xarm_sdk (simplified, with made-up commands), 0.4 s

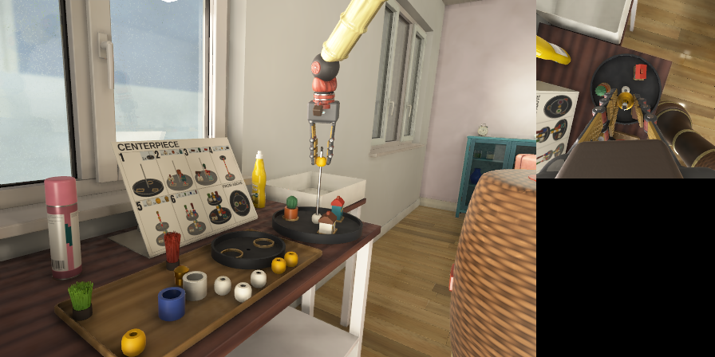R 614 -364 236, 5 -19 -98, -97 -25 0, 31. Base. Camera 198 611 361, 53 -83 -19, -84 -54 4
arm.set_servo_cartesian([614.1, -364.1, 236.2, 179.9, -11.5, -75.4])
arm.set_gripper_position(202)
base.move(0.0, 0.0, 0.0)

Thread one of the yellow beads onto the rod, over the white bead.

arm.set_servo_cartesian([612.1, -359.9, 165.9, 180.1, -23.4, -75.2])
arm.set_gripper_position(184)
